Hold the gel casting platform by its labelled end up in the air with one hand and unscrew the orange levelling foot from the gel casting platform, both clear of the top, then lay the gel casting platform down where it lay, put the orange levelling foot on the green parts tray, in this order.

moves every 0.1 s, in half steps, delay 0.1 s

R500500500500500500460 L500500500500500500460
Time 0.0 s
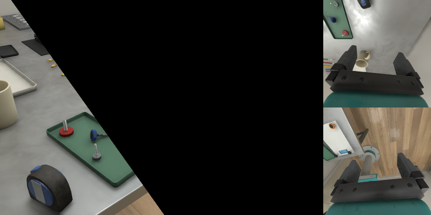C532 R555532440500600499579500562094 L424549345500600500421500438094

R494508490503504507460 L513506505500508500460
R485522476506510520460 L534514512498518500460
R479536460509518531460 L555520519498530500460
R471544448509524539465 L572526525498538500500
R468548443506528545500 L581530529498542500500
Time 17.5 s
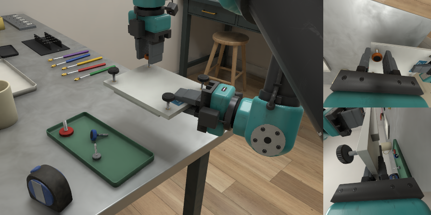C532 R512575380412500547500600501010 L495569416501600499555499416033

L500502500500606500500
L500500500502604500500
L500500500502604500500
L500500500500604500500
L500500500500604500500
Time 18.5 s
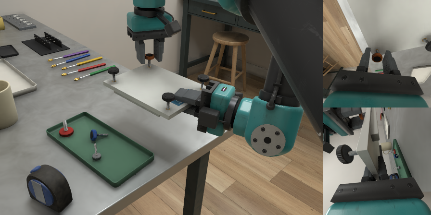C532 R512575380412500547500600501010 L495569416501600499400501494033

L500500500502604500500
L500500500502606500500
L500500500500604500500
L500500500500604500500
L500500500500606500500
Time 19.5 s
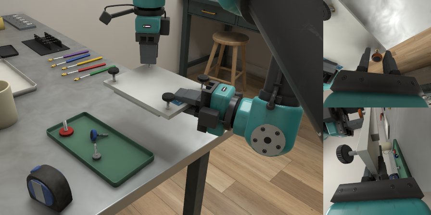C532 R512575380412500547500600501010 L495569416501600500527500596033

L500500500500602500500
L500500500500604500500
L500500500502604500500
L500500500502600499500
L500500500500564500500
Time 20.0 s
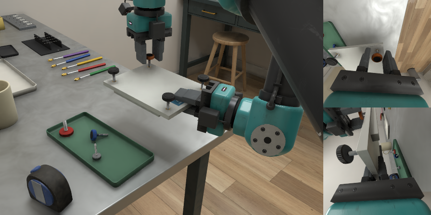C532 R512575380412500547500600501010 L495569416501600500597499526033

L500500500500524500500
hold
hold
L500500500500498500483
L500500500500492500500
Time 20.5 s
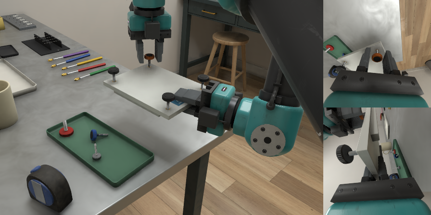C532 R512575380412500547500600501010 L495569416501600500597499522025

L500500500500456500500
L500500500498416500500
L500500500498398500500
L500500500500398500500
L500500498500396500504
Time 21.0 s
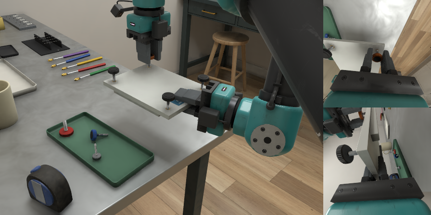C532 R512575380412500547500600500010 L495569416501600500551499586024

L500500500498396500500
L500500500498394501500
L500498500498396501500
L500498500498396500500
L500500500498394500500
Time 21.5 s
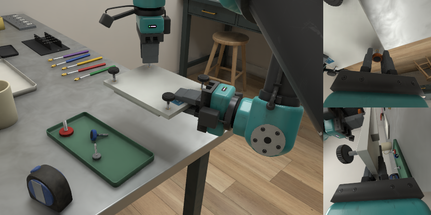C532 R512575380412500547500600500010 L495569416501600500455500589024

L500500500498396500500
L500498500498394500500
L500498500499396498500
L500500500499396498500
L500500500498396500500
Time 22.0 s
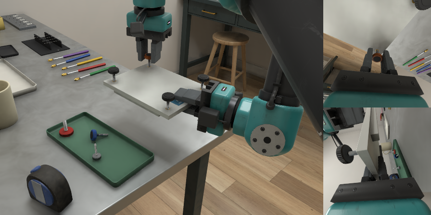C532 R512575380412500547500600500010 L495569416501600500400501510024

L500498500498396500500
L500498500498396500500
L500500500500396500500
L500500500500396500500
L500498500498394500500
